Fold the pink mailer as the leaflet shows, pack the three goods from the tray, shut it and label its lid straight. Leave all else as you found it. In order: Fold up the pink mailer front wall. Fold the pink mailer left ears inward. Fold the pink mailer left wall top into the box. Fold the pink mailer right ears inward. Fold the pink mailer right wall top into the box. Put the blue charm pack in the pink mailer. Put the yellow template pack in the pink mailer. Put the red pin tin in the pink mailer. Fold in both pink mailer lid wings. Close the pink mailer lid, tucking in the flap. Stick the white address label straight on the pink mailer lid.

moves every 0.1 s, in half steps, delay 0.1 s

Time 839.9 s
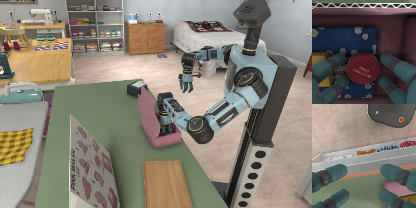C530 R554659571500600500514500401037t518473611i519527611m481526611r481474611e596614634 L518692504500600500537500407045t519530631i519468631m481471631r481529631e552635435

L516398503
L517396505e477468501
L516422503
L510456501
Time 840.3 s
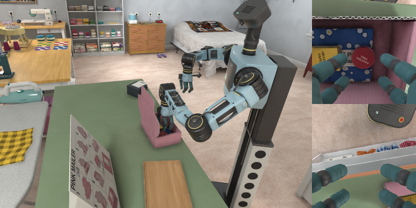C530 R554659571500600500514500401037t518473611i519527611m481526611r481474611e596614634 L520677505499600500537501407043t519530631i519470631m481471631r481529631e549632434

hold
L503494500
hold
hold
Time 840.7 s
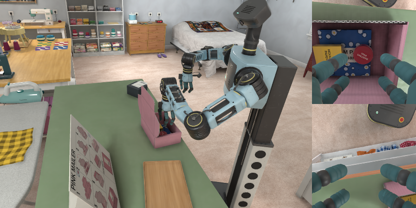C530 R554659571500600500514500401037t518473611i519527611m481526611r481474611e596614634 L521672505500600500537500407043t519530631i519470631m481471631r481529631e548630434

hold
B500499501
B499494505
B498486514
B496475525
